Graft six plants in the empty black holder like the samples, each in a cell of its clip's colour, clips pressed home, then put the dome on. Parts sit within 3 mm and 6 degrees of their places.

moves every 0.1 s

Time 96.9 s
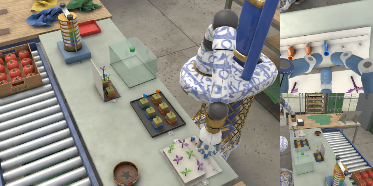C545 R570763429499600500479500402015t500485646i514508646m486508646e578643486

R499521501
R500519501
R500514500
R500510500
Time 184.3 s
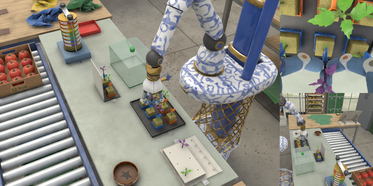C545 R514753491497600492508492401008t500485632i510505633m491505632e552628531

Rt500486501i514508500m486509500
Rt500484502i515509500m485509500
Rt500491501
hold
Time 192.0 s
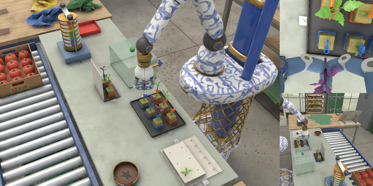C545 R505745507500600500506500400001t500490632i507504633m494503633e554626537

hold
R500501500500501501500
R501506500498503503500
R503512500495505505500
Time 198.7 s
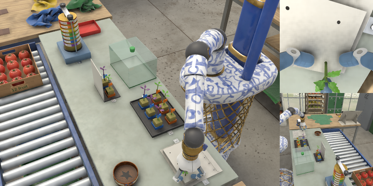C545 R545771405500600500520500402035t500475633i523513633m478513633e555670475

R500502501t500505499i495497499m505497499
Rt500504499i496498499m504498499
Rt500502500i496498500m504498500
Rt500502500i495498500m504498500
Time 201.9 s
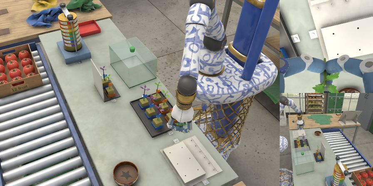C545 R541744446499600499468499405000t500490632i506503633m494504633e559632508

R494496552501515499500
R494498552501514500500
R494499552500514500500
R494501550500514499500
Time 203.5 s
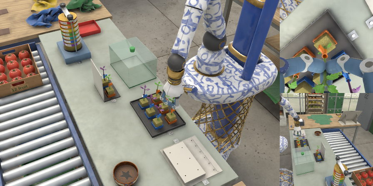C545 R537749483501600498432499426000t500490632i506503633m494504633e565623526

R501508500
R500508500
R499508500
R499507500
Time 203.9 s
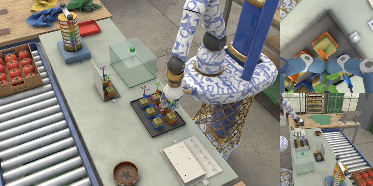C545 R537753483501600498433499426000t500490632i506503633m494504633e563625524

R499504500
hold
hold
R500500500
Ri498498498m503499498
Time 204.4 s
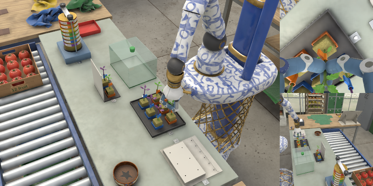C545 R537754482501600498432499426000t500490632i506503633m494504633e562625523

R500499500t500501500i499499500m501500500
Rt500499500i500501500m499500500
R500498500t500498500i501501500m499501500
Ri502501499m498501499
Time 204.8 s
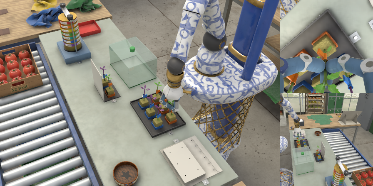C545 R537753482501600498432499426003t500488633i507504634m492504633e562625523

Rt500497500i502501500m498501500
Rt500494500i506504500m494503500
Rt500489500i511507499m490506500
Rt500485501i514508499m487508499
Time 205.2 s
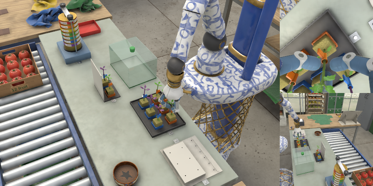C545 R537753482501600498432499426020t500480633i514509633m485508633e562625523

Rt500484502i516509499m485509499
Rt500490501m489506500
Rt500496500
hold
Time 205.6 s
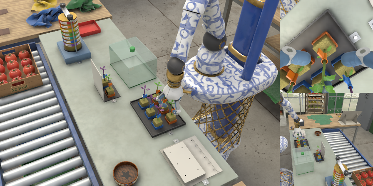C545 R537753482501600498432499426048t500468634i528516632m473515632e562625523

Rt500501499
hold
Rt500500499
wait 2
R500497500500493500500
R500491500500486500500t500500501i499499500m501500500
R499476502500488500500t500501500m500501500
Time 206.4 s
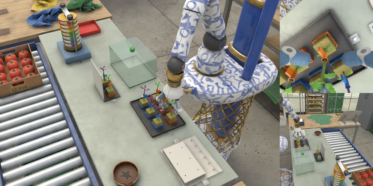C545 R537752482501600498440499420048t500468633i528516632m473516633e563625524

R497461506500494500500m500501500
R490459519500494500500m499500500
R482465534501493500500m500499500
R477473544501492500500
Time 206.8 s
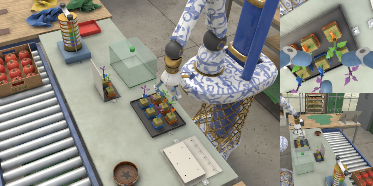C545 R533736490500600498449499414047t500469633i527515632m472516633e574620535

R476479548501491500500
R475484551501491500500
R473488552501492500500
R473490553501492501500
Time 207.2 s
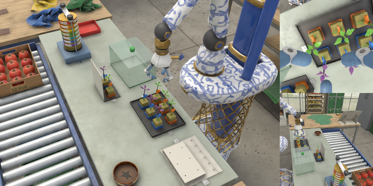C545 R523729511501600498460499408046t500469633i527515632m473515632e580618541

R473492553501491501500
R474494552502492500500
R473495553502492500500
R473497553501492501500
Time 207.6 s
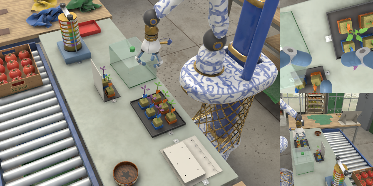C545 R512726532501600498472499404046t500469633i527515632m473515632e578618544

R473498554501491501500
R473499554502491500500
R473500553502492500500
R474501553501492501500
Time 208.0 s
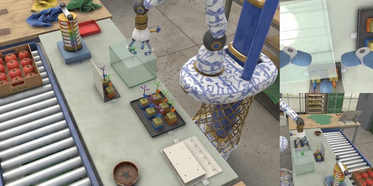C545 R501725554501600499484499401046t500469633i527515632m473515632e569620547

R474503553501491501500
R477505546501491501500
R481507536501492501500
R489505522
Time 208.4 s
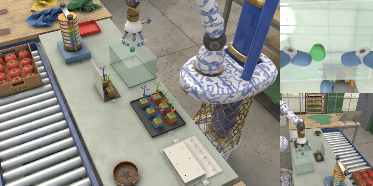C545 R491726573500600499497499400046t500469633i527515632m473515632e558624553

hold
R500500501501500500500
hold
hold
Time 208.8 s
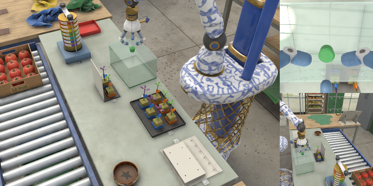C545 R491727575500600500498500400046t500469633i527515632m473515632e557624553

R500511500
R500521500500499500500
R500524500
R500521500t500501500i498499500m502499500
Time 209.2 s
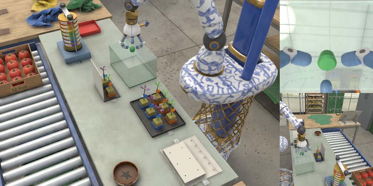C545 R490734575500600500499500400046t500469633i527515632m473515632e554626554

R500515500t500504500i496498500m504498500
R500511500m504498500
R500506500i496498500m504498500
Rt500502500i499499500m501500500
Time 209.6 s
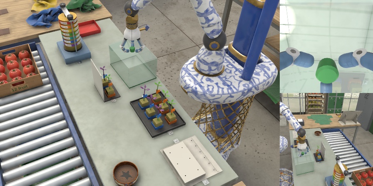C545 R490739576500600500499500400038t500473633i523513632m477513632e551627555

Rt500504498i497498498m504498498
Rt500504500i497498500m503498500
Rt500504501i496498501m504498501
Rt500503501m503498501
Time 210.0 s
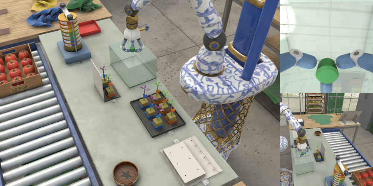C545 R490739575500600500499500400030t500477632i520511632m480512632e551627555

Rt500503500i496498500m504498500
Rt500504500i496497500m501500500
Ri499500500
Rt500499500i498499499m502499499
Rt500501498i496498497m505497497
Rt500503497i493496495m508495495
Ri493496495
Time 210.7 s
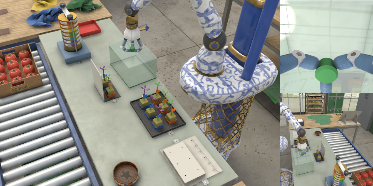C545 R490739575500600500499500400024t500480632i517510632m482509632e551627555

Ri493497496
Rm507497497
hold
hold
R501489500
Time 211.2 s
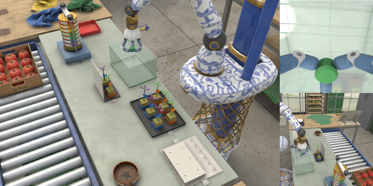C545 R490739575500600500499500400024t500480632i517509632m483509632e551627555

R501478498
R502466494500501500500
R504458489
R507455482500501500500
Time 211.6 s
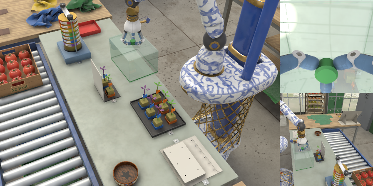C545 R492723572500600500498500400024t500480632i517509632m483509632e559623552

R510457475
R512462469500501500500
R513466465
R515470462
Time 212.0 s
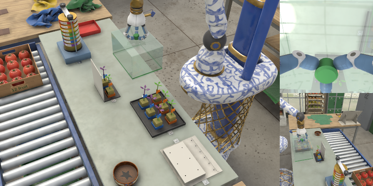C545 R497708559499600501497501400024t500480632i517509632m483509632e572619548

R516474459499501499500
R516478457
R517481456
R517484455
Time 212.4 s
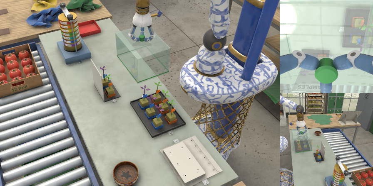C545 R504699541499600500496500400024t500480632i517509632m483509632e582618546

R518487453499501500500
R518490453
R518493453499501499500
R518496452
